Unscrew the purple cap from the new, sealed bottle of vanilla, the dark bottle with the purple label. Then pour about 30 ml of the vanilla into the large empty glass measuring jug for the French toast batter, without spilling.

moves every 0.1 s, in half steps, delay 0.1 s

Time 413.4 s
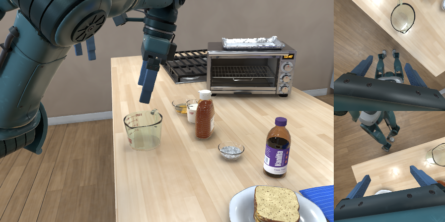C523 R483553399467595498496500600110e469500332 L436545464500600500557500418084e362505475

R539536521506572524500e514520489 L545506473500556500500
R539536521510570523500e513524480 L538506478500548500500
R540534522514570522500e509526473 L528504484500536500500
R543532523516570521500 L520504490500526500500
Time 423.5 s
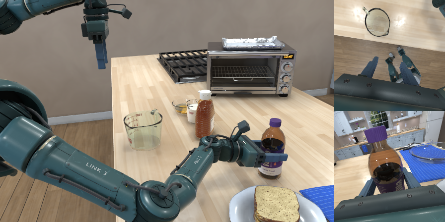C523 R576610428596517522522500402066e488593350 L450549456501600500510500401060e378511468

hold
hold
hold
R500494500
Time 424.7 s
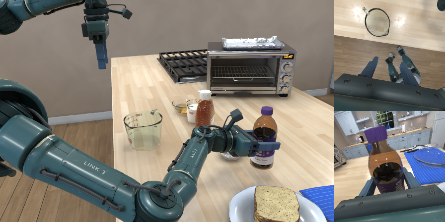C523 R568600430593518531532500405066e489587342 L450549456500600500510500401060e378511468

R398484518500466500500 L503504498
R391488519502464499500 L505506496
R389490520502464499500 L506508495
R386492520500464500500 L505510494
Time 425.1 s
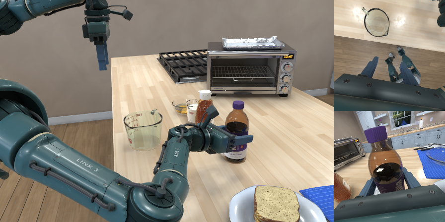C523 R546597433584517552553500415066e488579330 L451550455500600500510500401060e378512467

R385492521500464500500 L505512494
R386492523500464500500 L507512492
R387494524500464500500 L508512494
R390496527500462500500 L508510494
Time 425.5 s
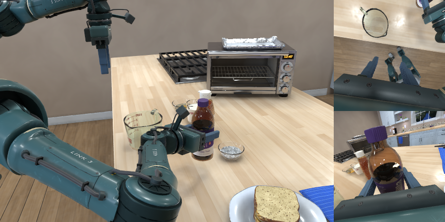C523 R521595437567518572574500432066e488569324 L452553454500600500510500401060e380513467

R391496529500462500500 L506510495
R392498530500462500500 L506512495
R393498532502460499500 L508512494
R393500532500460500500 L508510494
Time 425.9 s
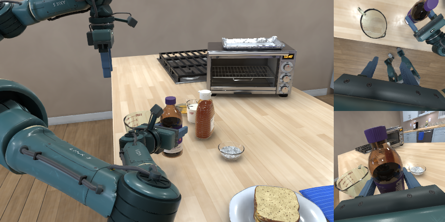C523 R497595443544518588589500455066e487568323 L454555453500600500510500401060e381514466

R396500532500462500500 L507510492
R396498532500462500500 L505510494
R401498529501464502500 L506510495
R417498524501470502500 L506510495
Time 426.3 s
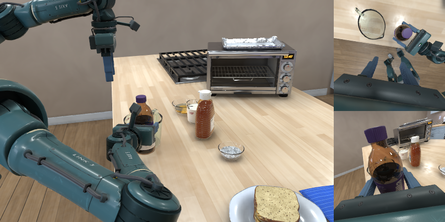C523 R474595450517518597599500483066e487574325 L455558451500600500510500401060e383515465

R432500520500474500500 L504508495
R448500515500480500500 L503506498
R463498511500486500500 L503504498
R481498505
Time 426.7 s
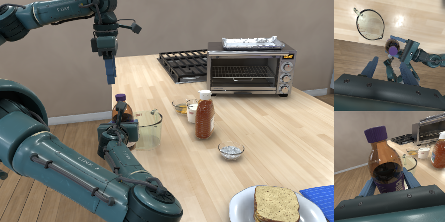C523 R459595454497517598600500503066e488579330 L457559450500600500510500401060e384516465

R494498499500498500500
R499500498
hold
hold
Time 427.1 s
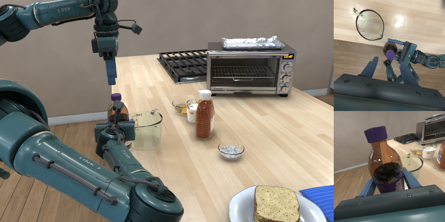C523 R456595455494517598600500506066e488579331 L457560450500600500510500401060e384517464

L500504500
L502512499
L502524499501498502500
L502532499501496502490
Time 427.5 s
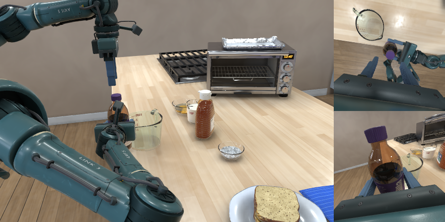C523 R456595455494517598600500506066e488580331 L457561450501600500510500401060e384517465

L504536499500494500500
L504536499
L502534499
L500528500
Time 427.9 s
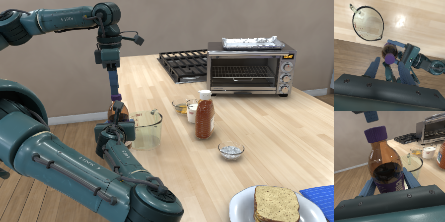C523 R456595455494517598600500506066e488580331 L458569450500600500513500401050e385520466

L498518501
L500510500
hold
L499502498
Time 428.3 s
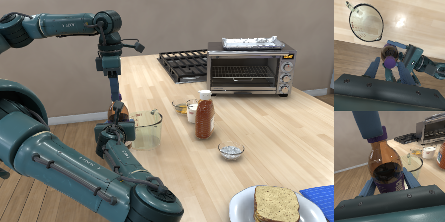C523 R456595455494517598600500506066e488580331 L458573450500600500513500401050e385522468

L499500498500500500460
L500500500500500500460
L500500500498500501460
L500500500498500501460
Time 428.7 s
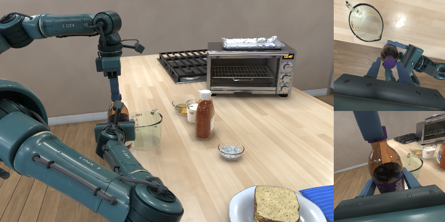C523 R456595455494517598600500506066e488580331 L458573450500600500513500401039e385522468

hold
hold
hold
hold
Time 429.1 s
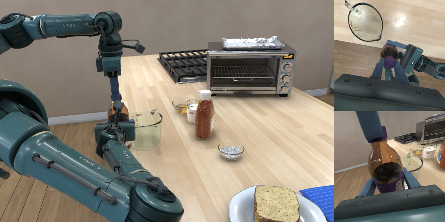C523 R456595455494517598600500506066e488579331 L458573450499600499513499401029e385522467

hold
hold
L498500501502484499500
L500500500502466499500
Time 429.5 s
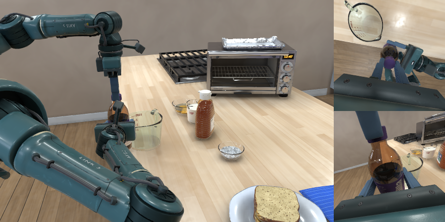C523 R456595455494517598600500506066e488579331 L458573450499600499513499401029e385522468

L500498500502446499500e498484491
L500498500503426500500
L500498500503408500500
L500500500502398499500
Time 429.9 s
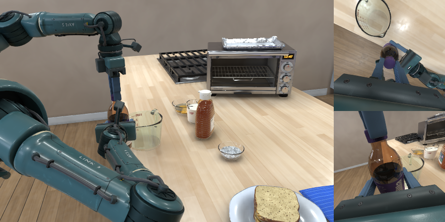C523 R456595455492517598600500508066e489579331 L458573450500600500547500412029e385520466

L498500501502394499500
L498498501503394500500e496480485
L498498501503394500500
L500500500503394500500
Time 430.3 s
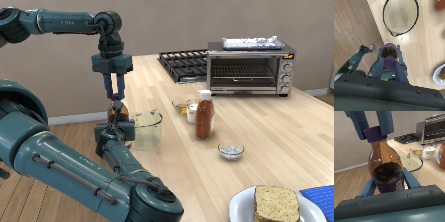C523 R456595455494517598600499506066e488580331 L458573450500600499596500471029e384517464

L498500501503394500500
L498500501503396500500e498480481
L498500501503396500500
L497500500503394500500
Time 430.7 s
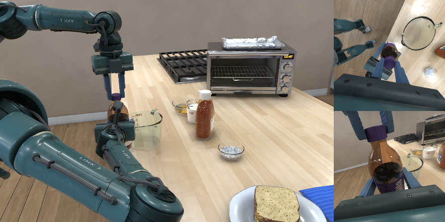C523 R456595455494517598600499506066e488580332 L458573450500600499587501549029e384513461

L498500501504394502500
L497500500504396502500e502492486
L497500500503396500500e500496497
L497500500501394502500
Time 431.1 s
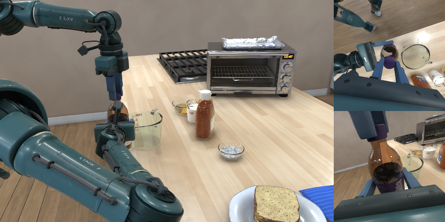C523 R456595455494517598600500506066e488580331 L458573450500600499526500596029e384511458

L497500500501394502500e502502499
L497500500504394502500
L497500500502394503500e502502499
L497500500501396502500
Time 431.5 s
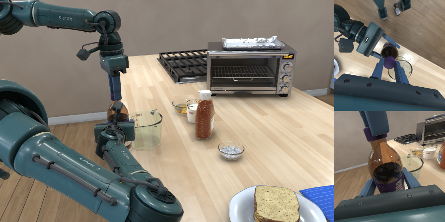C523 R456595455494517598600500506066e488580331 L458573450500600500448501586029e383510458

L497500500501396502500e502500499
L498500497502396503500e504506502
L498500497501396502500
L499500498501398502500e502500496
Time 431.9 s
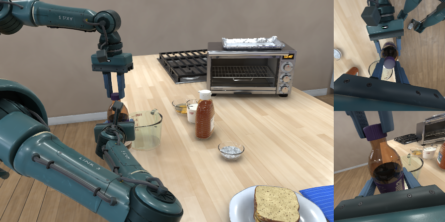C523 R456595455494517598600500506066e488580331 L458572450500600500403500523029e383510458

L499500498501410502500e503506500
L499498498501432502500
L499494498500462500500
L499490498
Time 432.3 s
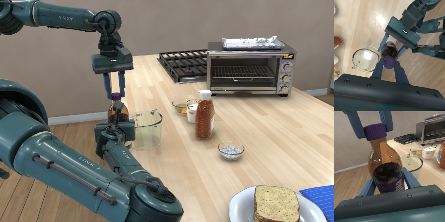C523 R456595455494517598600500506066e488580331 L458572450500600500409500458029e384510457

L499492498
hold
hold
L499494498
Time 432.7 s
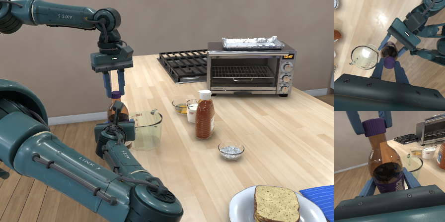C523 R456595455494517598600500506066e488580331 L458571450500600500411500454029e383510457

L499488498
L498482501
R501500502 L498476504
L498472517
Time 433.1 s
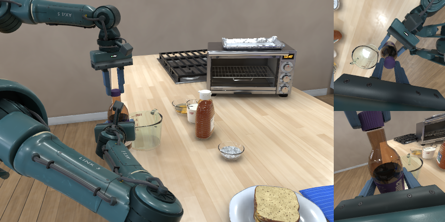C523 R456595455494517598600500506066e488580331 L458569450500600500411500454029e383509457

R501498502 L498472530
R510496500500504500500 L497476548
R520492500500508500500 L496480564500502500500
R536488497500514500500 L496490579
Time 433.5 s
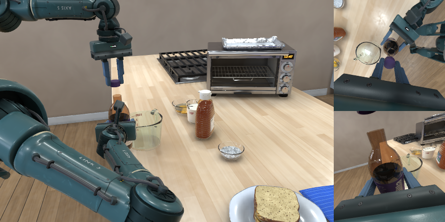C523 R457595455495517598600500505066e488579331 L457563456500600500411500454029e382509458

R552484498500520500500 L495502588500502500500
R569484497500526500500 L493518589500504500500
R582480498500530500500 L490532586500504500500
R591482493500534500500 L492548577
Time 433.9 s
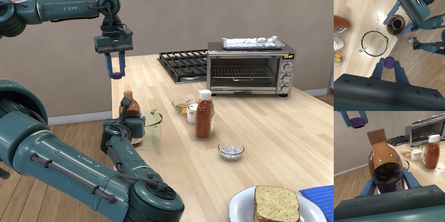C523 R468592455509518598600500490066e489577330 L456563475500600500410500456029e382514465

R595484492500538500500 L492562572500502500500
R592490495500536500500 L492574565
R587494501500534500500 L489582561502502499500
R578502513500530500500 L490586556
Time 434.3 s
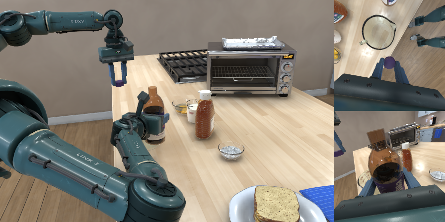C523 R489589454535518592594500465066e489576331 L454576491499600499409499458029e381522472

R566506523500526500500 L490588556500502500500
R548508529500520500500 L490588553500502500500
R534506531500514500500 L491586547500502500500
R520504530502508499500 L492584539
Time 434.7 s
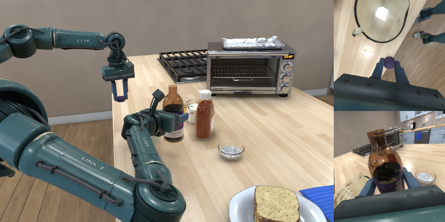C523 R503590458552518583585501447066e490583339 L452596503499600499409499459029e381533478

R511504527502504499500 L493582531502502499500
R504502515500502500500 L496578521e503558510
R501498504 L498574514e504558505
L498562507
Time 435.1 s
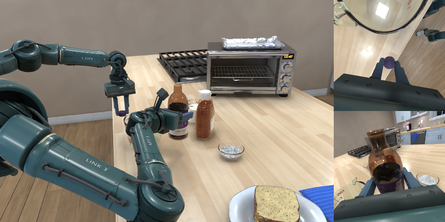C523 R507591464556518581582501443066e489588345 L450614510500600500408499461029e382546481

L500548500
L500536500
L500526500
L500512500
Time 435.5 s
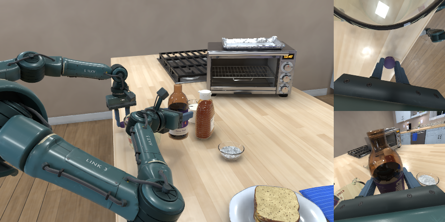C523 R507591464556518581582501443066e489588345 L450626511500600500408500460029e383554480

hold
hold
hold
L499500498
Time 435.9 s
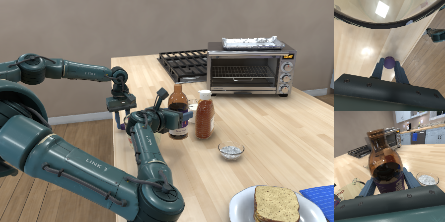C523 R507591464556518581582501443066e489588345 L450627511500600500408500461029e384555480

L499504498
L500508500
L500512500
L500512500
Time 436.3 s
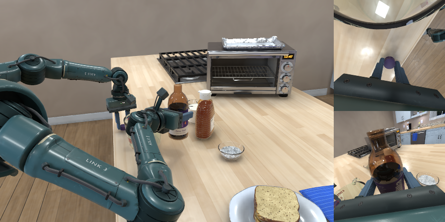C523 R507591464556518581582501443066e489588345 L450628510500600500408500461029e384555480

L500512500
L500512500
L500510500
L500500500
